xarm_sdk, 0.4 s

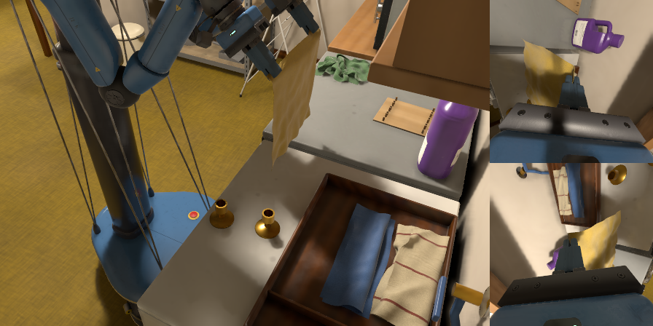R 512 -94 1194, 71 0 -71, -71 0 -71, 2. L 512 136 1195, 71 0 -71, 71 0 71, 2. Base. Camera 797 -779 1610, -34 66 -67, 89 45 0
right.set_servo_cartesian([512.3, -94.2, 1194.4, -135.0, 0.0, -89.9])
right.set_gripper_position(16)
left.set_servo_cartesian([511.8, 136.1, 1195.3, 134.9, 0.0, 89.9])
left.set_gripper_position(16)
base.move(0.0, 0.0, 0.0)

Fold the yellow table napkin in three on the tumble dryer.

right.set_servo_cartesian([511.9, -94.3, 1194.6, -135.0, 0.0, -89.9])
right.set_gripper_position(26)
left.set_servo_cartesian([511.4, 136.3, 1195.5, 134.9, -0.1, 89.9])
left.set_gripper_position(26)
base.move(-2.4, 102.4, 0.1)
